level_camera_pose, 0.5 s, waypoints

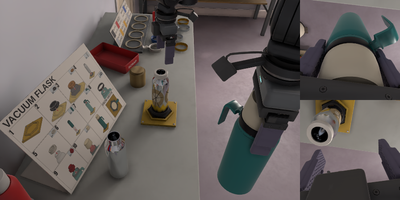R 50 485 765, 0 100 0, -24 0 97, 94. L 191 343 293, 0 100 0, 19 0 98, 79. Base. Camera 738, 0 68 73, 100 0 0
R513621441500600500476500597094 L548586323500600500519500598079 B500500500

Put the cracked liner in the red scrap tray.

L548586323500600500519500598071 B519513548
